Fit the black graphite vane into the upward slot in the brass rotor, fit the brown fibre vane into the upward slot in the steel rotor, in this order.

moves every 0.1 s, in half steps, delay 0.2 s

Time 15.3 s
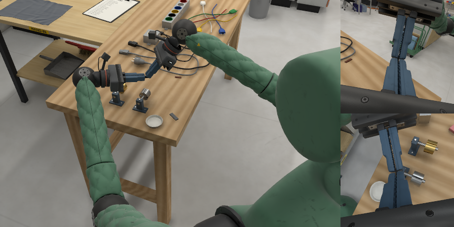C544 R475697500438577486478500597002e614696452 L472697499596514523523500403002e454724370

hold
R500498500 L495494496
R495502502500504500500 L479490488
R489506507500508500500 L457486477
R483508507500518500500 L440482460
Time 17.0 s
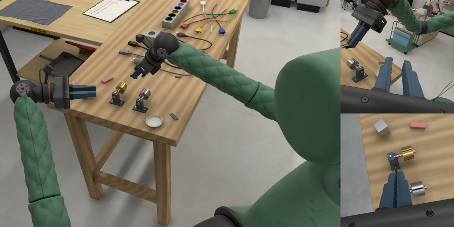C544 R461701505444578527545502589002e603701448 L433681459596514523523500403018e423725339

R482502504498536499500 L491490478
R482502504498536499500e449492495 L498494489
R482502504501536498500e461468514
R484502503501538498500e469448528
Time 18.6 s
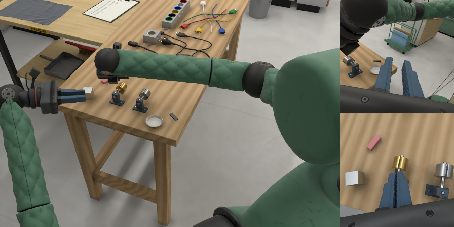C544 R443707509500580560600501498002e569666457 L428678451596514522523500403018e419725334

R492508504498530499500e433494469
R496510501498526499500e438492470
R497508501500520500500e445484477
R500508506e458494481
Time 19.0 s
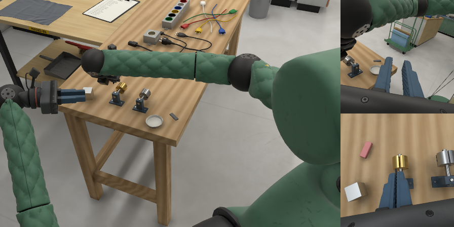C544 R440710510518581556595500470002e554658454 L428678451596514522523500403018e419725334

R500510506500502500500e470506481
R503508503
hold
hold
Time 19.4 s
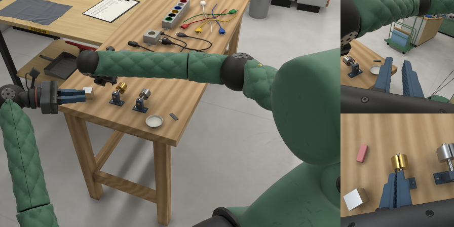C544 R439713512522581555593500464002e552656452 L428678451596514522523500403018e419725334

hold
R503496499
hold
R504496499 L506496500
hold
R504496499
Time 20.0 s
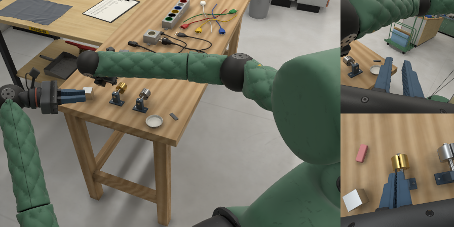C544 R439713512522581555593500464002e551657452 L428678451596514522523500403018e419725334

hold
hold
R511502512
R518508527500502500500
R521512532
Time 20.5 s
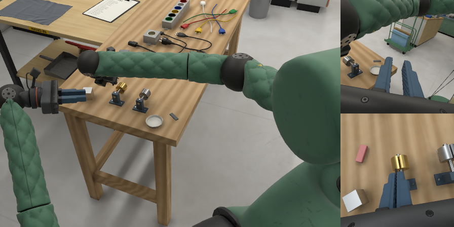C544 R440714512521581555593500464002e552657453 L428678451596514522523500403018e420725334

R518514527
R514514520
R509512510 L503496499
R507508504
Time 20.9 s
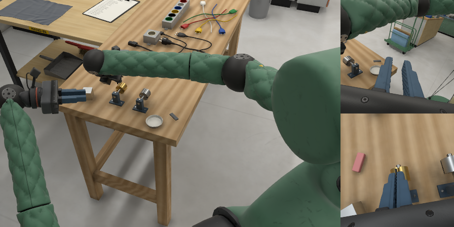C544 R444717519522581554593500463002e553657453 L428678451596514522523500403018e420725334

R506504502
hold
R503498497
hold
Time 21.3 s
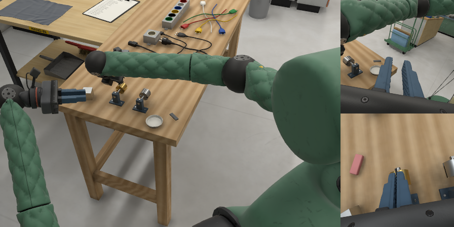C544 R444719520522581555593500463002e553658453 L428678451596514522523500403018e420725334

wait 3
R503498499
R503500499
R501500498
R501500496
R503500497
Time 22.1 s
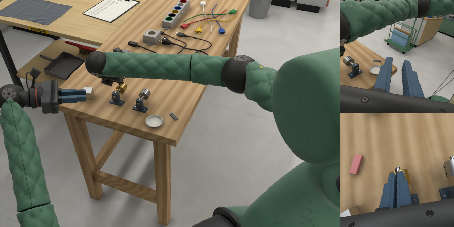C544 R444720520522581555593500463002e553659453 L428678451596514522523500403018e420725334

R504500499
R503500499
R503502499
R503502497
